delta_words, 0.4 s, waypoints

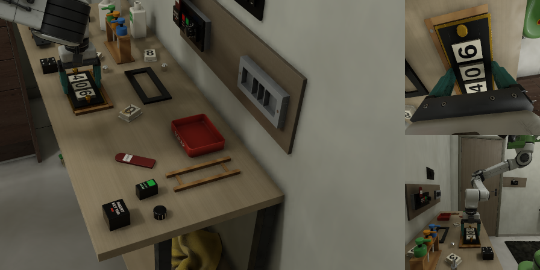R -314 745 1157, 0 100 0, -91 0 -41, 83. Base. Camera 1590, 3 62 79, 100 -5 0

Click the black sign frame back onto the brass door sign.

R up 2 tipaway 0 open 11 B500500500
